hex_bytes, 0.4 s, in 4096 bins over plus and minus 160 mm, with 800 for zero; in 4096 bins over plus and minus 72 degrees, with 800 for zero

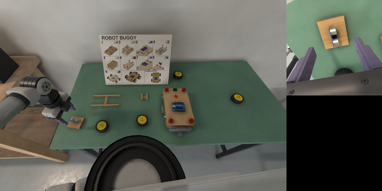R -364 544 270, 0 100 0, 15 0 99, 67. Base. Head -7 54. Camera 634, 0 81 58, 100 0 0

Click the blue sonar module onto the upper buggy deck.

8027FD9138027FF800C43800800800800800
